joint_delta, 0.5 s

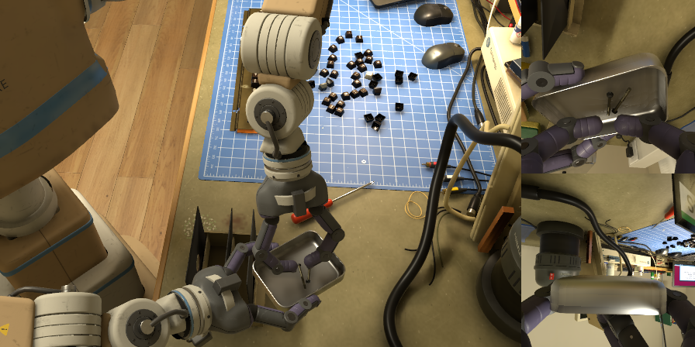R joints 75 -10 -86 45 -25 18 -27, 491 217 189, 13 91 -39, -99 14 0, 78, tips 0 -48 146, 0 47 147. L joints 103 43 -97 106 -66 -9 37, 499 231 198, 44 -20 -88, 42 91 0, 9, tips 0 14 130, 0 -12 130. Torso joints 510. Camera 728 -41 868, -46 40 -79, 66 75 0

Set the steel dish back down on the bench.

R499500500500501500500485t500532494i500455488 L549462475412437591537510t500505500i500494500
